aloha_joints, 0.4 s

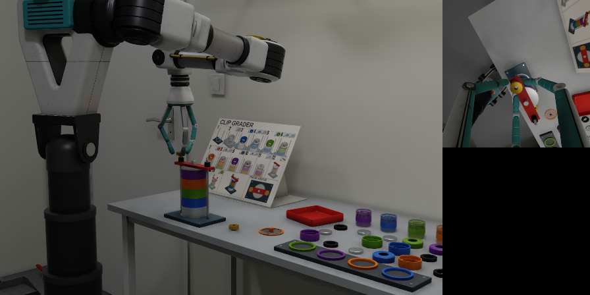R joints 74 27 -85 111 76 -93 159, 508 -8 1009, 0 0 -100, 25 -97 0, 40, tips 0 -26 200, 23 13 200, -23 13 199. Torso joints 497. Base. Camera -1041 -951 1283, 88 45 -14, 46 -89 -1
[1.286, 0.465, -1.476, 1.934, 1.318, -1.630, 2.768, 0.23, 0.000, -0.026, 0.200, 0.023, 0.013, 0.200, -0.023, 0.013, 0.199, 0.497, 0.000, 0.000, 0.000]

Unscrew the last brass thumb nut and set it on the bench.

[1.288, 0.465, -1.477, 1.935, 1.319, -1.629, 2.770, 0.17, 0.000, -0.024, 0.199, 0.019, 0.011, 0.199, -0.020, 0.012, 0.198, 0.497, 0.000, 0.000, 0.000]
